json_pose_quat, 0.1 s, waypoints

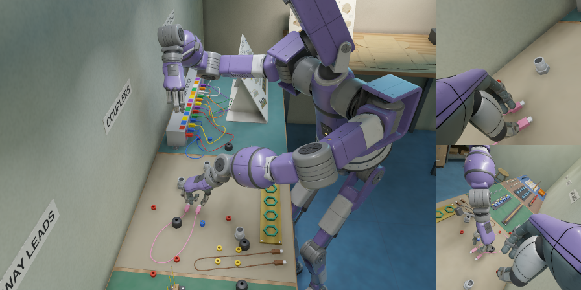R 481 -257 334, 2 0 -100, 48 88 1, 23, tips 15 28 124, 24 66 125, 6 66 125, -10 40 66. L 522 -98 53, 1 -3 -100, -68 74 -3, 22, tips 15 -28 124, 24 -66 126, 7 -65 126, -10 -40 66. Base. Camera 952 684 966, -44 -67 -60, -83 55 -1
{"right": {"position": [0.481, -0.257, 0.334], "rotation": [0.007, 0.246, 0.969, 0.004], "gripper": 0.023, "thumb": [0.015, 0.028, 0.124], "index": [0.024, 0.066, 0.125], "middle": [0.006, 0.066, 0.125], "ring": [-0.010, 0.040, 0.066]}, "left": {"position": [0.522, -0.098, 0.053], "rotation": [0.000, 0.364, -0.931, 0.016], "gripper": 0.022, "thumb": [0.015, -0.028, 0.124], "index": [0.024, -0.066, 0.126], "middle": [0.007, -0.065, 0.126], "ring": [-0.010, -0.040, 0.066]}, "base": [0.000, 0.000, 0.000]}

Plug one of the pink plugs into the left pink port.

{"right": {"position": [0.480, -0.256, 0.334], "rotation": [0.008, 0.247, 0.969, 0.006], "ring": [-0.010, 0.040, 0.067]}, "left": {"position": [0.522, -0.098, 0.054], "rotation": [0.000, 0.369, -0.929, 0.016], "thumb": [0.015, -0.029, 0.124], "index": [0.024, -0.065, 0.125], "middle": [0.007, -0.066, 0.125]}}
